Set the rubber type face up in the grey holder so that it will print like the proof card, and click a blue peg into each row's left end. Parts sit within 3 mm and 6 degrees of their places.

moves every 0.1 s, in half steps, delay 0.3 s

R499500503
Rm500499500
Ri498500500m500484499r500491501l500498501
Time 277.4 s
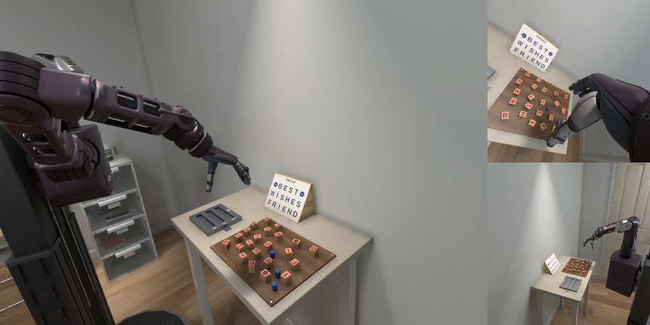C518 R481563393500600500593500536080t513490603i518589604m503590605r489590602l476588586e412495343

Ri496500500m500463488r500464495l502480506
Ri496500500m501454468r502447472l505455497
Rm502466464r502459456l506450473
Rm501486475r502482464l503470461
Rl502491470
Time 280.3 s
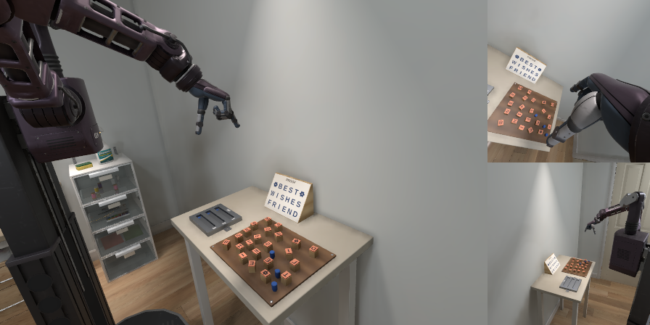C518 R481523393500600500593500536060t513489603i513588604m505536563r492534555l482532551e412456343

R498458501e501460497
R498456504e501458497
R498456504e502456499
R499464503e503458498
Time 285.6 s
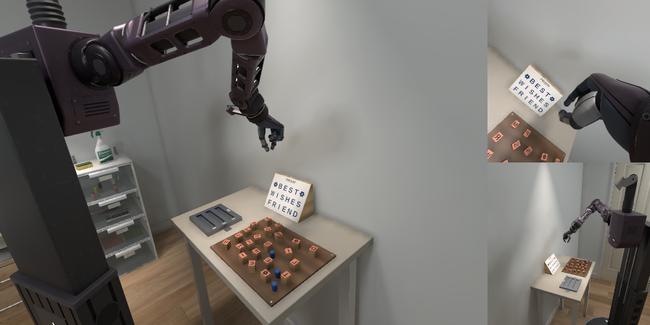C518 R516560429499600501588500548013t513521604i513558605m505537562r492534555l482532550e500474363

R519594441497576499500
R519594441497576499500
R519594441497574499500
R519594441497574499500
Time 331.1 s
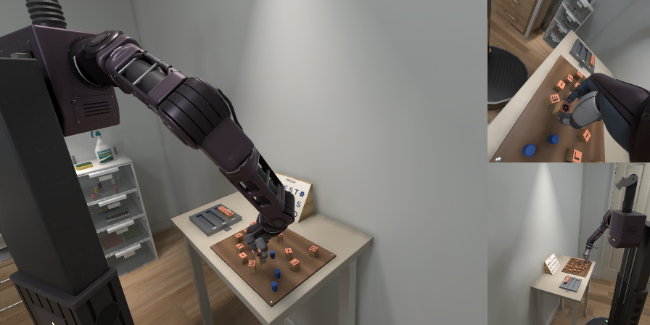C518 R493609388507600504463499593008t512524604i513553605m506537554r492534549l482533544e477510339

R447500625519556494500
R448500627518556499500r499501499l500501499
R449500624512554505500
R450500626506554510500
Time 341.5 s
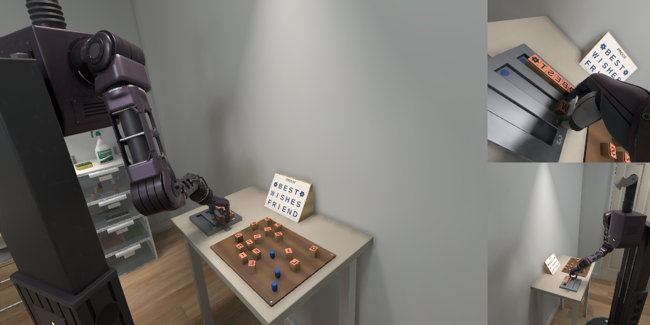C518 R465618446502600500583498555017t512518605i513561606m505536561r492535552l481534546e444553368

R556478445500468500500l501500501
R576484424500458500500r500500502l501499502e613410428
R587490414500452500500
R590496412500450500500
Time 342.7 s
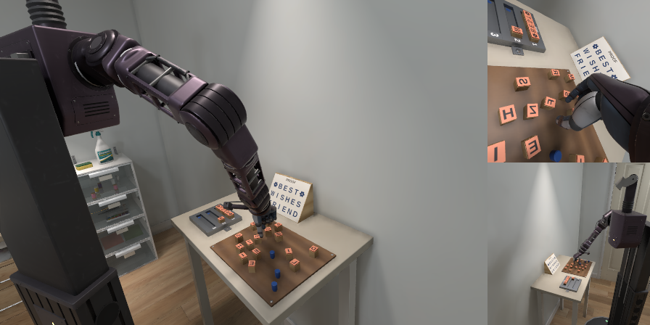C518 R505612405500600500519500598017t512518605i513560606m505536562r492534555l482533550e487512351

R518506478
R504502495500496500500
R498498501
hold
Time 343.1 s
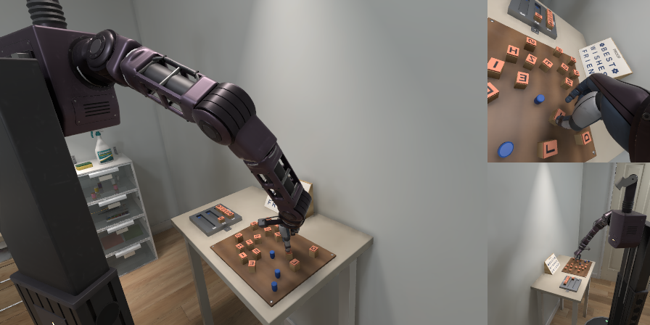C518 R518615392500600500495500600017t512518605i513560606m505536562r492534555l482533550e488516356

hold
R499508503
R498518501t500506500i500493500
R497522502
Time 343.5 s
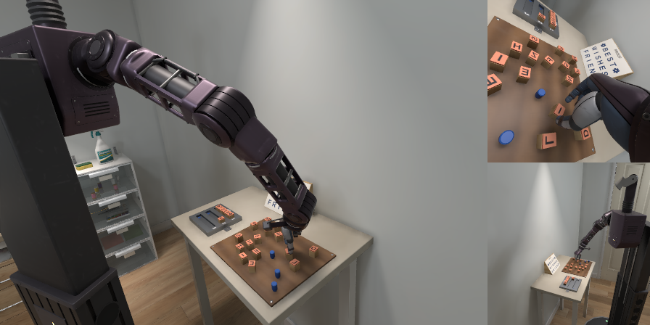C518 R518615392500600500494500600017t512518605i513560606m505536562r492534555l482533550e488516356

R497518502t500506500i500492500
R498510504t500500499i500494500
R498506501t501505499i501493498
Rt501510497i502490496m500500498r500500498l500500498
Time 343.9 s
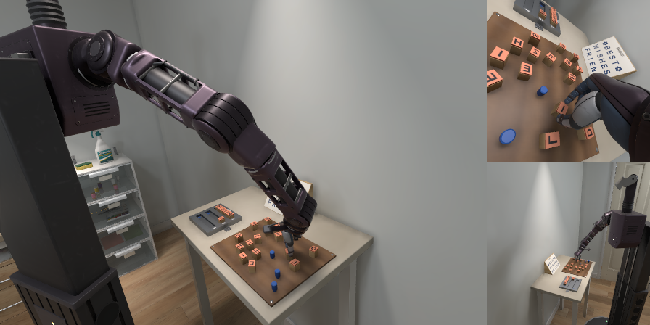C518 R518618392500600500494500600010t512522605i513555606m505536562r492534555l482533550e486520358

R498502501t501515496i502488495m500500497
Rr500500498l501500498
R498498501t501513496m500500497r500500498l501501498
R498486501t501513497r500500498
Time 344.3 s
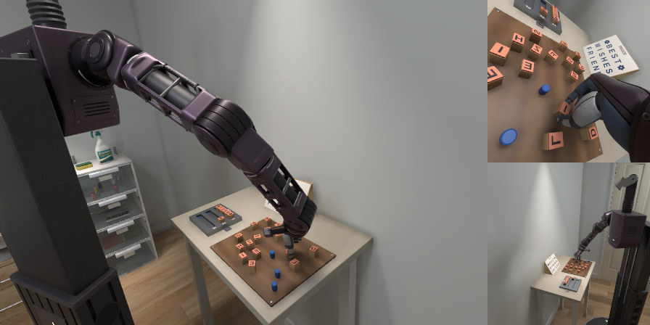C518 R518620392500600500494500600009t513522605i513552605m505536561r492534554l482533549e486521359

R496472505500502500500m500500497r500500498l500500498
R483458519500508500500
R464452537500518500500m500500497r500500498l500500498
R436462565500532500500
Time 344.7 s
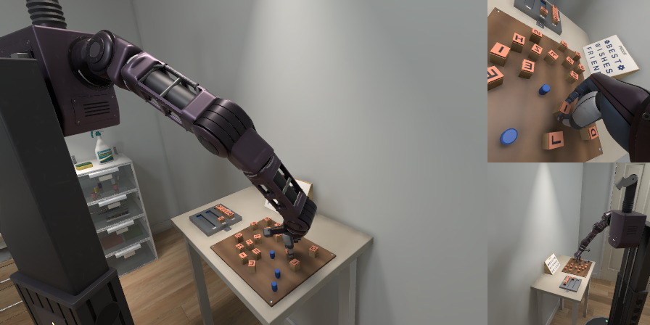C518 R518617392500600500495500600009t512523604i513552605m505537557r492534551l483533546e487518357

R413478586500542500500m500500498r500500498l500501498
R405492596500546500500
R404496599500546500500e459556489
R406498598500546500500m500501499r499501499l500501499e449578499
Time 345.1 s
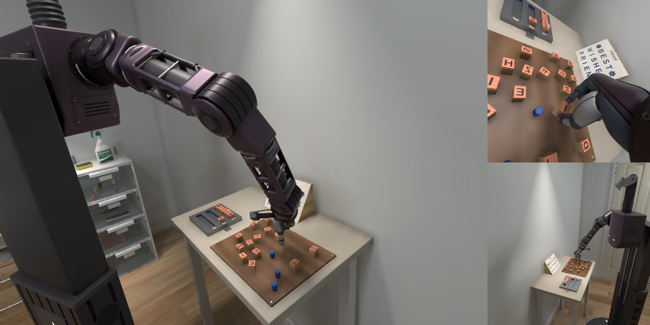C518 R509610402500600500511500599009t512523605i513552605m506537554r492534550l482533545e488510351

R406500598502548499500e433598511
R405500596500548500500
R404500599500548500500
R406506598500546500500r500501499
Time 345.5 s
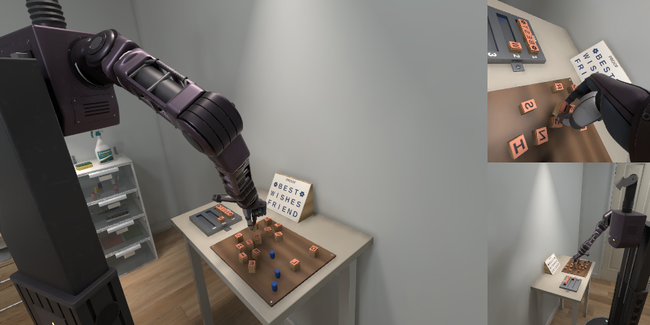C518 R487610424500600500547500588009t512523605i513552605m506537553r491535548l482535543e477525350

R410512593499546498500
R429514573499536498500
R450512549500524500500
R474508524500512500500
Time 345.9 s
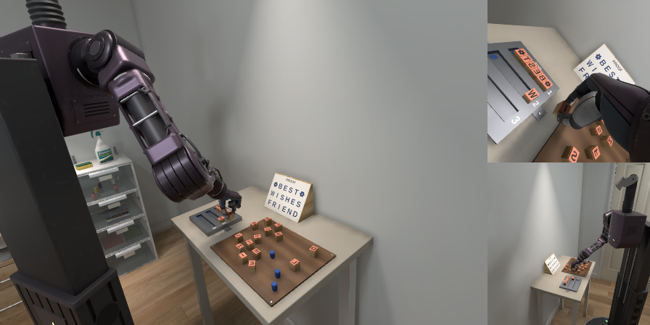C518 R468611444500600500574500567009t512523605i513552605m506538553r491536547l482535543e454548363

hold
hold
hold
R498512501e506498503
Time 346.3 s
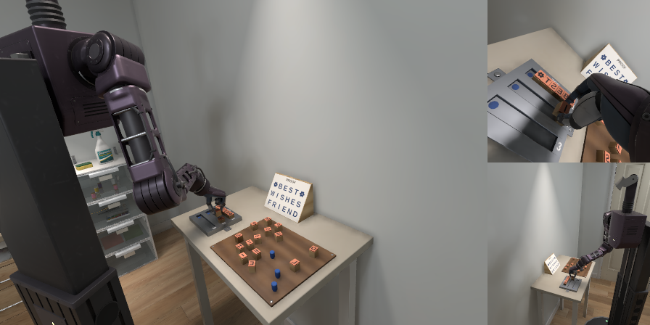C518 R461612451500600500581500558009t512523605i513552605m506538553r491536547l482535543e444554370

R501526502
R503530501
R500526500
R499518498
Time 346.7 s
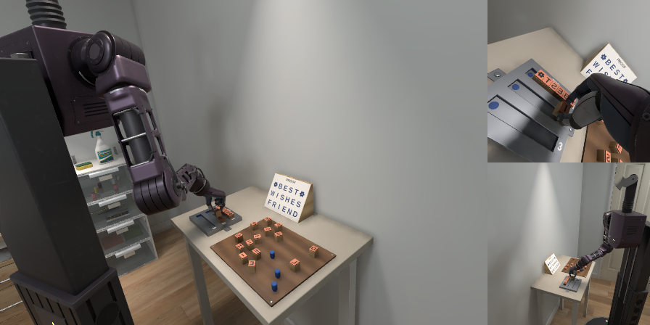C518 R461614451500600500581500559009t512523605i513552605m506538553r491536547l482535543e445554371

R501510497
hold
hold
hold
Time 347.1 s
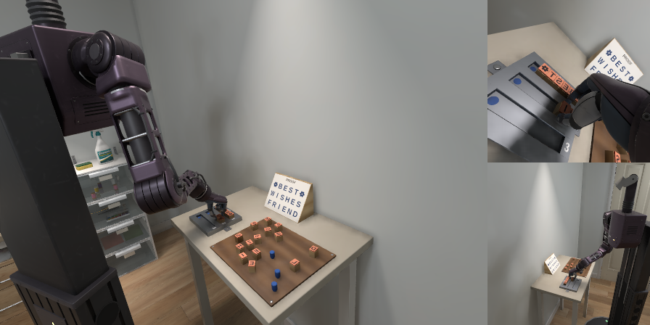C518 R462619450500600500581500559009t512523605i513552605m506538553r491536547l482535543e444554371

Rt501507499i501494499
Rt499500500i500499500
Rt500498500i500502500
Rt500496500i500504500
Rt500495500i500507500m500500502r500500501l500500501
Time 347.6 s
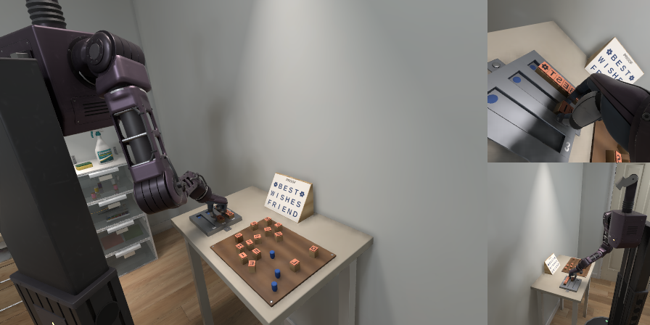C518 R462619450500600500581500559011t513522605i513553606m506538553r491536547l482535543e444554371

Rt500498500m500499506r500497503l501498502
Ri500503500m500498506r500499505l500498504
Rt500501500m500499506r500499503l500499503
R499494503r500500502
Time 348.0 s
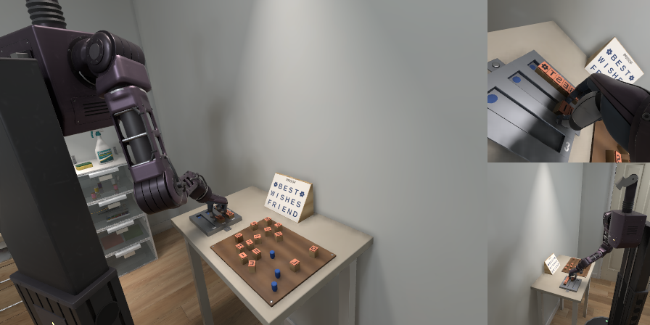C518 R462619450500600500581500559017t513518605i513558606m506537554r491535548l482535543e444554371

R499480503r500500502l500500501
R506470490m500501501l500500501
R515470470m500501501r500500502l500500501
R533476444r500500502l501500501
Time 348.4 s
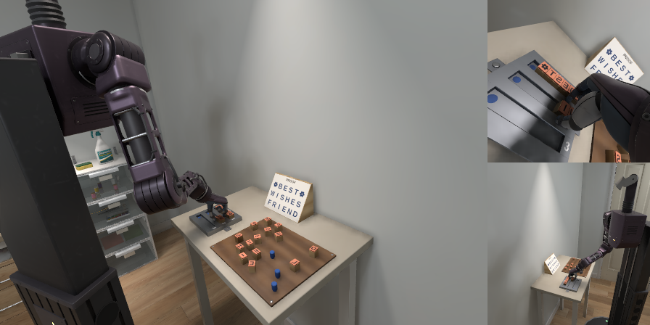C518 R462617450500600500581500559017t513518605i513560606m506536561r492534552l482533547e445554371

R551482416500498500500l501500501
R562494395500496500500r500500501l500500501e556436413
R565508389r500500501l500500501
R556514405500498500500l500500501
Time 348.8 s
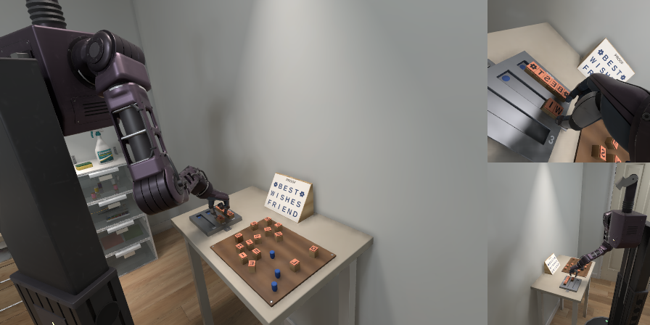C518 R467612442500600500581500559017t513518605i513560606m506537562r492534554l482533548e450548360

R539514432500498500500
R523510459l500500501
hold
hold
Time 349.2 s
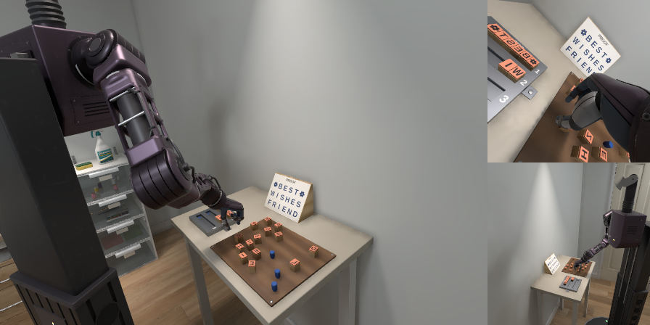C518 R480614419500600500579500561017t513518605i513560606m506537562r492534556l482533549e458536346

R499500503
hold
R498504501
R498514501
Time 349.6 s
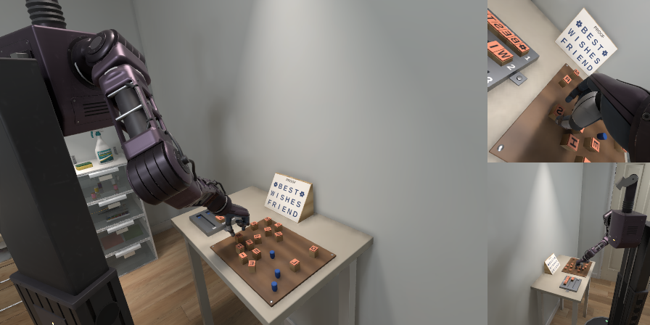C518 R481615417500600500579500561017t513518605i513560606m506537562r492534556l482533550e458535345

R498520504t500506500i500494500
R498520504
R499516503t500506500i500493500
R498510501t500506500i500493500
Rt500505498i500494498
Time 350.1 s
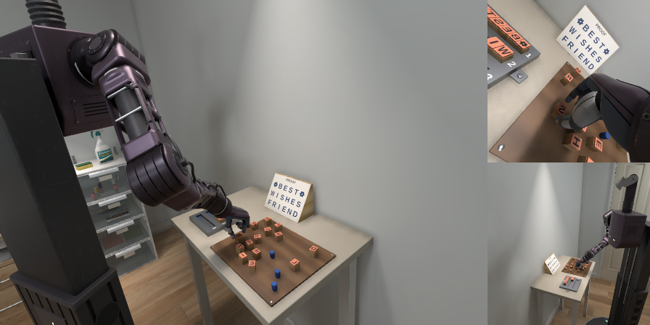C518 R481618417500600500579500561013t513521605i513557606m506537562r492534556l482533550e456537347

R498502501t501509497i502490497m500500498r500500498l501500498
R499502503t501513495i502487495m500500497
Ri502488496r500500497
R499494503m500500497l501500498
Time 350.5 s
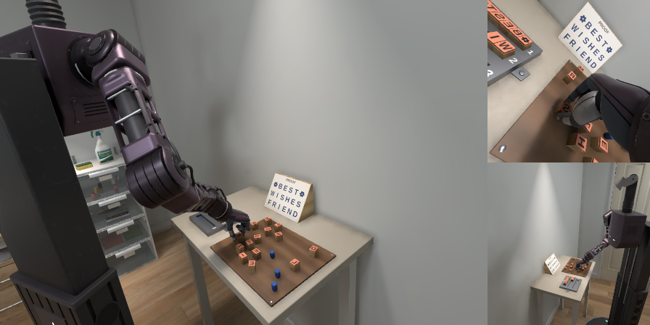C518 R481619417500600500579500561009t513523605i513554606m506537562r492534556l482533550e456538347

R498480501t501512497r500500498
R494464510m500500497r500500498l500500498
R484454525
R471460549m500500497r500500498l500500498e505512518
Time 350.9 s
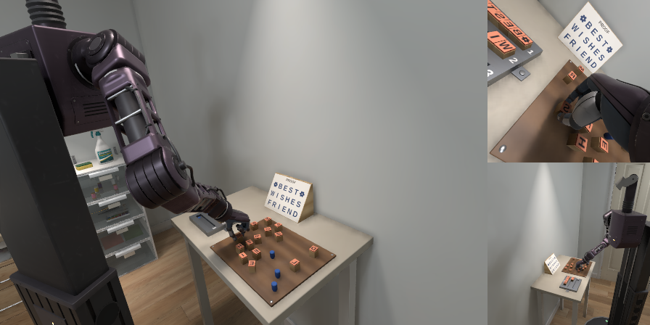C518 R481619417500600500579500561009t513524604i513553605m506537558r492534552l483533547e456537346

R455474574500502500500e491536540
R446488591t501513496m500500498r500500498l500501498e475554561
R442496596498502501500e465560571
R440502597498502501500e458558579
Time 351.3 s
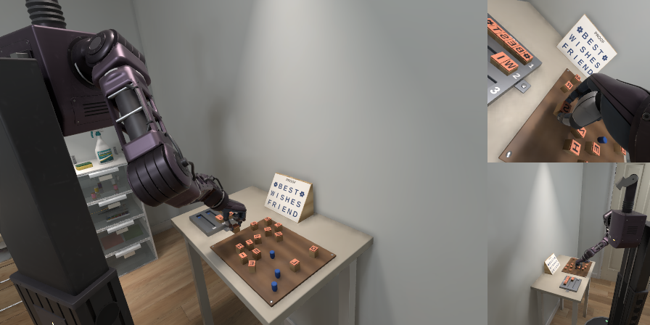C518 R476610426500600500580500560009t513524604i513553605m506537555r492534550l482533545e456539350

R441510594500502500500t501512497m500501499r500501499l500501499e455552583
R448512583e460540576
R461512561e470526556
R477508536500502500500e483514535
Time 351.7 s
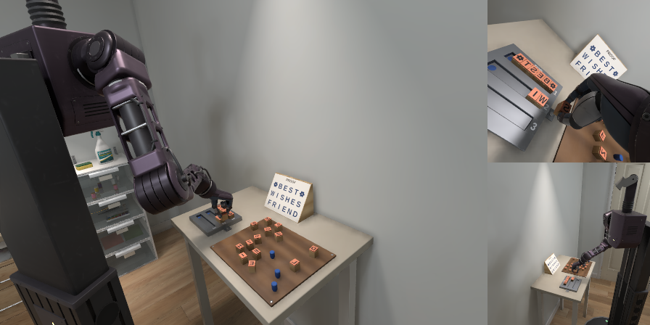C518 R465610443500600500581501559009t513524604i513554605m506537554r492534549l482534544e448551365

R490504515r500501499e493506516
hold
hold
hold
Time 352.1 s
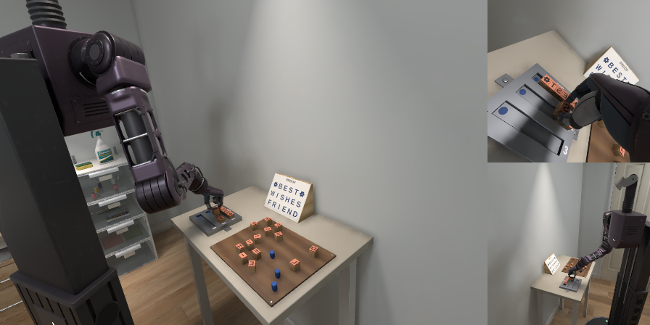C518 R459612455500600500581500558009t513524604i513554605m506538553r492535548l482535543e444555374

R498514501
R497526499502500499500
R497530499
R497526499
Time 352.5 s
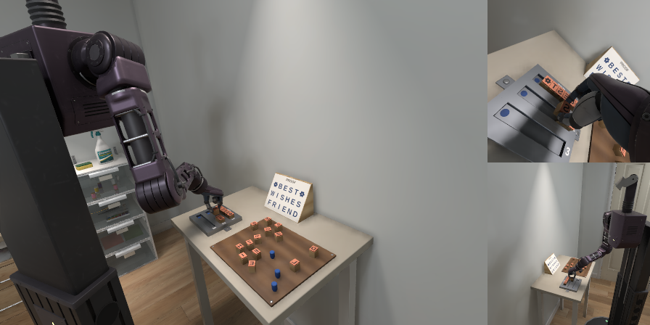C518 R459613454500600500581500558009t513524604i513554605m506538553r492535547l482535543e444555374

R500516500
R502508499
R502504499
hold
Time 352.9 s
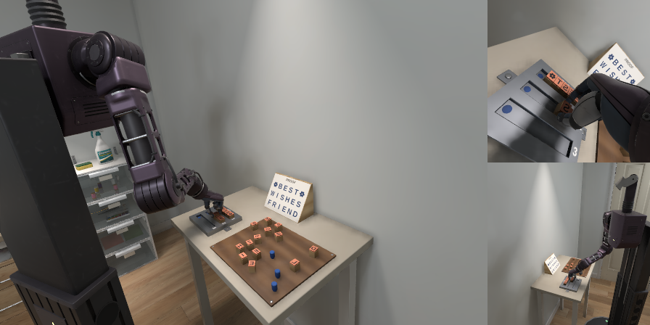C518 R458618454500600500581500558009t513524604i513554606m506538553r492535547l482535543e442556375

hold
R500500500t501509498i501491497r500501500
Rt500503499i500497499
Rt500499500i500501500r500499500
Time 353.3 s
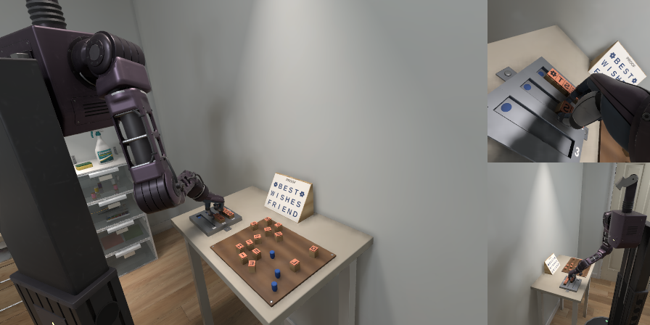C518 R459619454500600501581500558009t513524604i513554605m506538553r492536547l482535543e442556375

Rt500497500i500503500r500499500
Rt500495500i500505500
hold
Rt500498500i500503500m500499503r500500502l500499502
Rm500500505r500499505l500498504
R498498501m500500505l500499503
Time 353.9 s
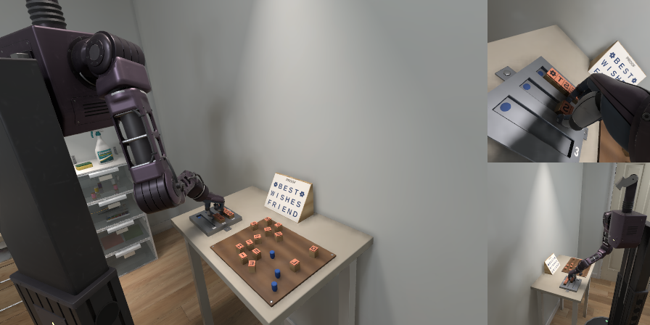C518 R459619454500600501581500558017t513519604i513559605m506538553r492535547l482535543e443555374

R498486501m499500505
R501474497498498501500m499499504r500500502l500500501
R509468479498486501500m500500502l500500501
R520472454498472501500m500500502r500500503l501499503
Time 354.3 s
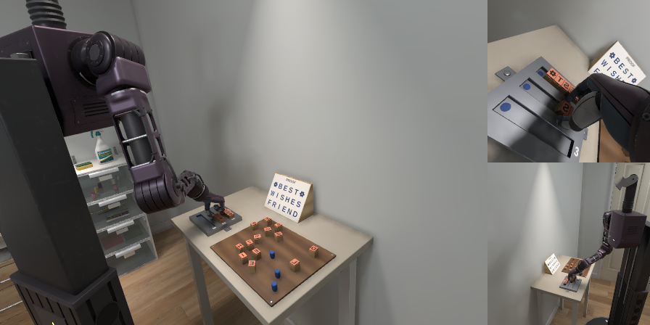C518 R459617454500600501581500558018t512518604i513560605m505537559r492534552l482533546e443555374

R539478420500452500500
R552484390500434500500e630392398
R556490376500424500500l500500501e640364411
R556496373500422500500e624358438
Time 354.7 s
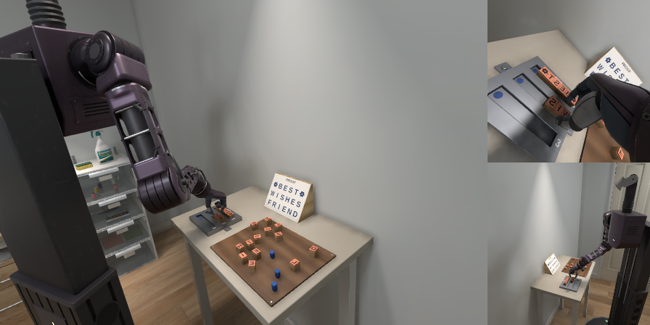C518 R465612441500600500564500577017t512518604i513560605m505537562r492534555l482532549e454548363

R556498376500424500500
R554498381498424501500
R543500406499422503500
R528504440499424503500
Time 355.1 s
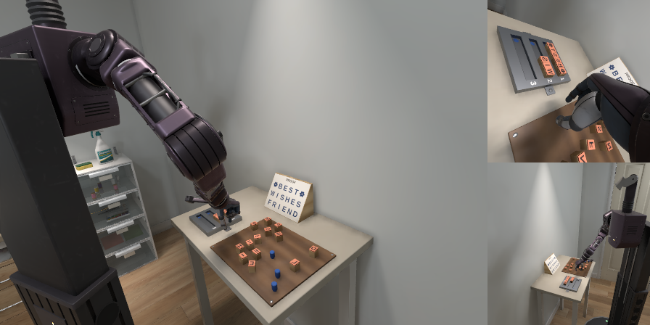C518 R477611415501600500514500599017t512518604i513560605m505537562r492534555l482532550e478521348

R513510470500424500500
R502514492500426500500
R498514501498442501500
R498510501498460501500
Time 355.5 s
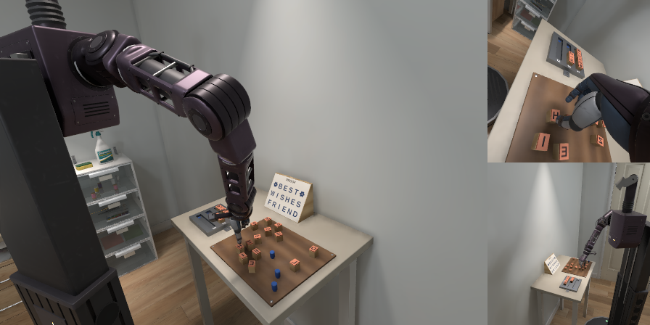C518 R482613403500600500460500592017t512518604i513560605m505537562r492534555l482532550e488510352

R498506501498480501500
hold
hold
hold
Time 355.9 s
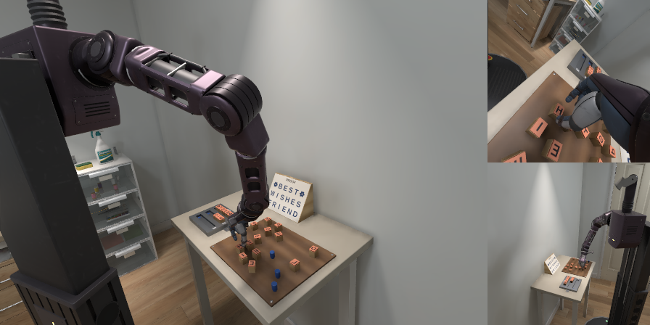C518 R482615403500600500439500579017t512518604i513560605m505537562r492534555l482532550e492511359

hold
hold
hold
R498498504
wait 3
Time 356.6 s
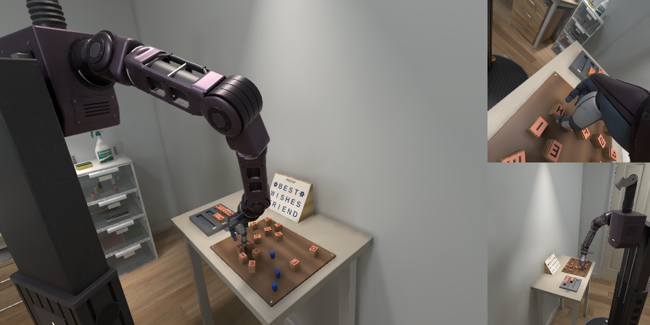C518 R482615403500600499439500579017t512518604i513560605m505537562r492534555l482532550e492511359

R498510501
R498520501t500505500i500495500
R498522501502500499500
R499518503t500505500i500494500
R499512503t500504500i500494500
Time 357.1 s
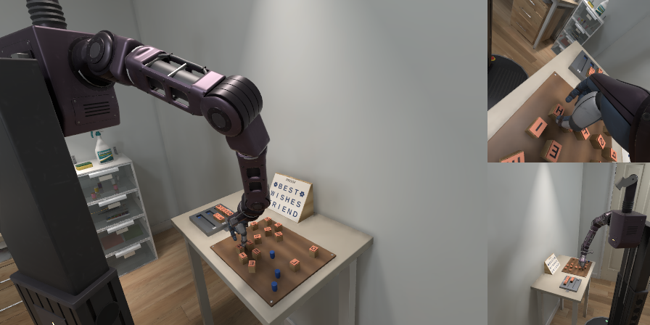C518 R482616403500600499439500579017t513519604i513560605m505537562r492534555l482532550e491513359

R499506503t500500499i500498500
R498504501t501505498i501495498
Rt501510498i502491497m500500497r500500498l500500498
Rt501512497i502489496l501500498
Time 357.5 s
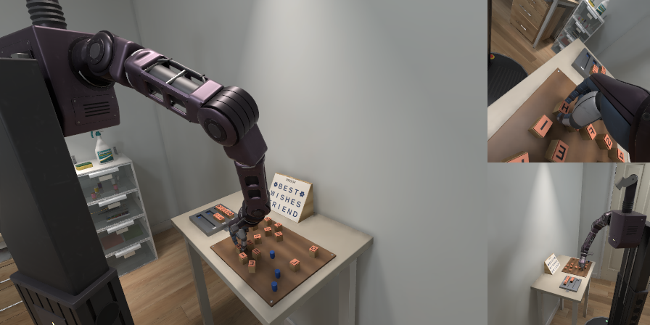C518 R482619404500600500439500579010t513523605i513555606m505537562r492534555l482532550e490516359

R498498501r500500497
R498486501i501489497m500500497l501500498
R498472504500504500500t501511497r499500498
R491458517500514500500m500500497r499500498l500500498
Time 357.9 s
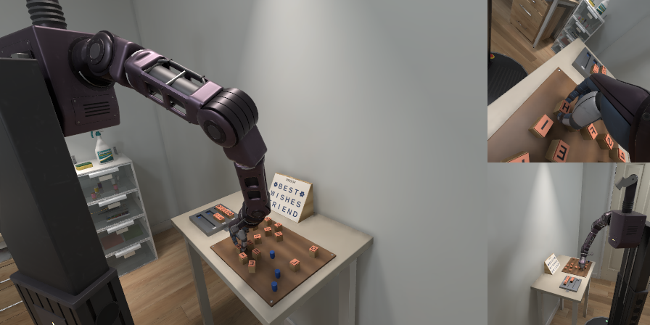C518 R482620403500600500439500579009t513524604i513554605m505537559r492534554l483532548e490516359

R481454536500528500500
R470464561500548500500m500500498r500500498l500500498
R460480583500566500500
R457492594500576500500m500500498r500501498l500501498
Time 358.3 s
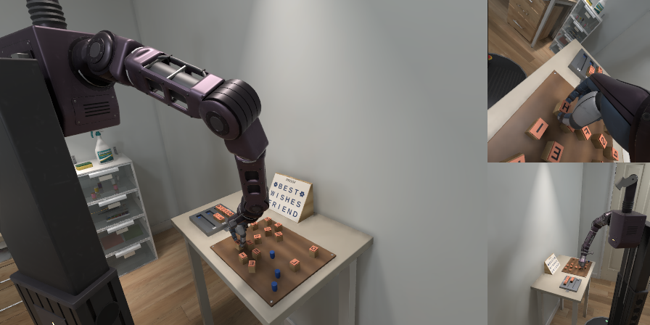C518 R481613405500600500444500583009t513524604i513554605m505537556r491534551l483533546e492510358

R455498595500576500500
R456500592500576500500e467574519
R455500590502576499500m500501499r500501499l500501499e451588523
R456500592501576497500
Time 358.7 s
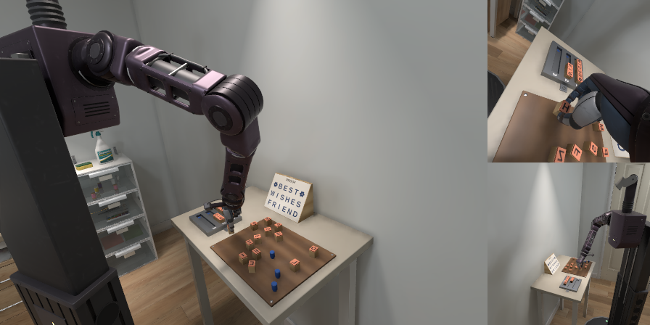C518 R474610422500600500488500599009t513524604i513554605m505537554r492534549l482533544e491516361

R456500592499576498500
R457506589499576498500
R459512586499574498500r500501499l500501500
R467514567499558498500
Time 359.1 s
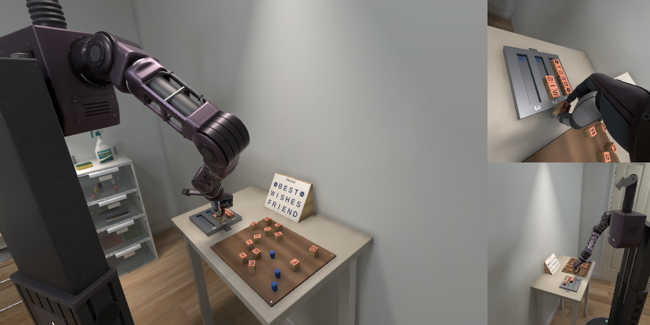C518 R463610443500600500547500588009t513524604i513554605m505538553r492535548l482534543e478536367

R476512546499540498500
R488506523501520497500
hold
R500500500500500500500
